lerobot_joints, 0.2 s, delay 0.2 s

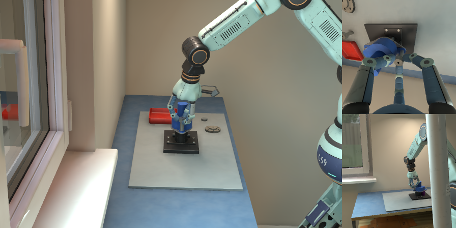R joints 13 29 91 -17 46 -40, 517 -180 125, 4 -26 -97, 78 61 -13, 19, tips 0 -18 146, 15 9 147, -14 8 146. Torso joints 241. Base. Camera 1174 1484 781, -33 -88 -34, -94 34 3
{"j1.pos": 12.6, "j2.pos": 28.7, "j3.pos": 91.3, "j4.pos": -16.6, "j5.pos": 46.3, "j6.pos": -40.2, "grip.pos": 13, "thumb_x.pos": 0.0, "thumb_y.pos": -17.8, "thumb_z.pos": 146.2, "index_x.pos": 15.4, "index_y.pos": 9.4, "index_z.pos": 146.5, "middle_x.pos": -13.6, "middle_y.pos": 8.5, "middle_z.pos": 146.4, "t1.pos": 240.8, "forward.pos": 0.0, "left.pos": 0.0, "turn_left.pos": 0.0}

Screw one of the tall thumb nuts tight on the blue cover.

{"j1.pos": 13.1, "j2.pos": 37.1, "j3.pos": 75.3, "j4.pos": -11.8, "j5.pos": 66.7, "j6.pos": 6.8, "grip.pos": 1, "thumb_x.pos": 0.0, "thumb_y.pos": -9.7, "thumb_z.pos": 143.1, "index_x.pos": 4.4, "index_y.pos": 2.4, "index_z.pos": 140.5, "middle_x.pos": -2.6, "middle_y.pos": 1.4, "middle_z.pos": 140.6, "t1.pos": 240.9, "forward.pos": 0.0, "left.pos": 0.1, "turn_left.pos": 0.0}
